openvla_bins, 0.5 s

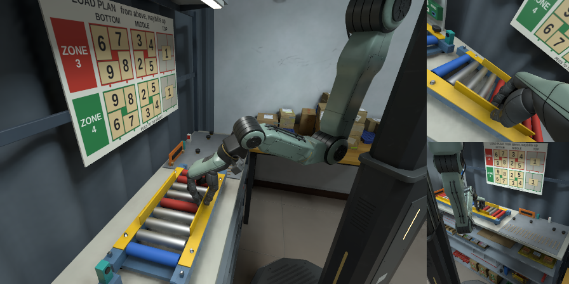R -33 180 653, -1 92 39, -97 -11 23, 1, tips 20 44 149, 31 63 150, 8 64 149, -14 52 68. Base. Camera 1385, 2 -91 -41

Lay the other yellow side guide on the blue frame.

128 113 124 128 128 129 36 128 121 128 128 138 128 128 135 128 128 126 131 128 128 128
